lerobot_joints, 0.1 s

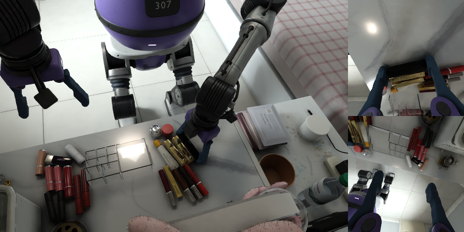R joints 103 50 -93 85 -82 98 -144, 540 -331 228, 0 0 -100, 0 -100 0, 100. L joints 77 -4 -87 43 82 -75 -27, 606 -33 17, 4 -14 -99, 96 28 0, 88. Torso joints 164. Camera 881 -214 653, -50 21 -84, 29 95 7
{"right_j1.pos": 103.1, "right_j2.pos": 50.0, "right_j3.pos": -92.9, "right_j4.pos": 85.4, "right_j5.pos": -82.2, "right_j6.pos": 97.7, "right_j7.pos": -144.3, "right_grip.pos": 100, "left_j1.pos": 76.8, "left_j2.pos": -3.9, "left_j3.pos": -87.2, "left_j4.pos": 43.3, "left_j5.pos": 82.3, "left_j6.pos": -75.4, "left_j7.pos": -26.6, "left_grip.pos": 88, "t1.pos": 163.8}

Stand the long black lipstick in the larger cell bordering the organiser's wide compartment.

{"right_j1.pos": 103.1, "right_j2.pos": 50.0, "right_j3.pos": -92.9, "right_j4.pos": 85.4, "right_j5.pos": -82.2, "right_j6.pos": 97.8, "right_j7.pos": -144.2, "right_grip.pos": 100, "left_j1.pos": 77.2, "left_j2.pos": -1.2, "left_j3.pos": -87.0, "left_j4.pos": 47.4, "left_j5.pos": 81.9, "left_j6.pos": -75.9, "left_j7.pos": -23.4, "left_grip.pos": 86, "t1.pos": 163.8}
